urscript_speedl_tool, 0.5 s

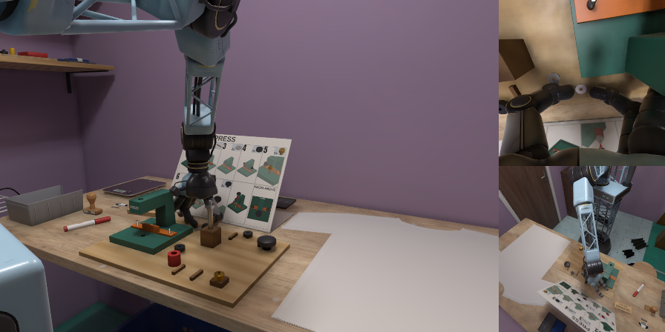R -146 390 936, 0 100 1, -78 -1 62, 24, tips 0 -25 157, 30 123 158, 0 22 160, -30 121 160. Base. Camera 405, 0 21 98, 100 0 0

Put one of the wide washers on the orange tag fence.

speedl(in_tool([0.000, 0.000, 0.000, 0.00, 0.00, 0.00]), a=5)
rq_move(240)
set_thumb([0.000, 0.013, 0.000])
set_index([0.000, 0.000, 0.000])
set_middle([0.000, -0.017, -0.001])
set_ring([0.000, 0.000, 0.000])
set_base([0.000, 0.000, 0.000])
